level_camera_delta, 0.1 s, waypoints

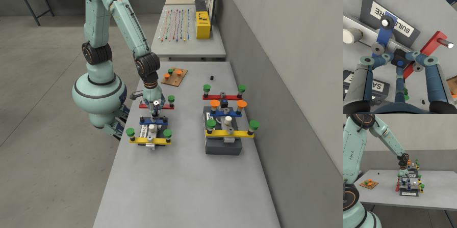R -104 615 615, 0 100 -1, 7 1 100, 29, tips 0 -23 146, 20 11 146, -19 11 146. Base. Camera 723, -2 73 69, 100 3 0

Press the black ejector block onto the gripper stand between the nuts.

R500506500500499500486t500509497i488493495m513493494
